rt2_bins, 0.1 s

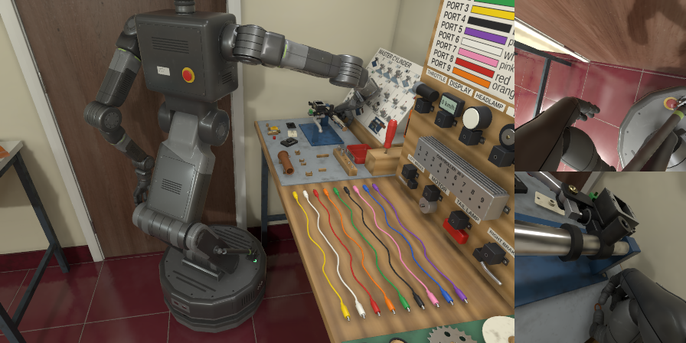R 502 -415 839, 12 -3 -99, 23 97 0, 2, tips 18 34 106, 19 58 108, 6 44 65, -10 41 58, -22 40 53. L -70 257 532, -11 -55 -83, 5 -84 54, 96, tips 15 12 123, 21 -106 124, 4 -106 125, -13 -107 122, -28 -104 102. Base. Camera -916 -742 1484, 74 40 -54, 47 -88 0

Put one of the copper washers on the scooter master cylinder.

0 128 128 140 128 128 128 254 128 128 128 128 128 128 128 128 128 128 128 128 128 129 127 128 128 128 128 128 128 0 128 128 128 128 128 128 128 128 128 128 128 128 128 128 128 128 128 128
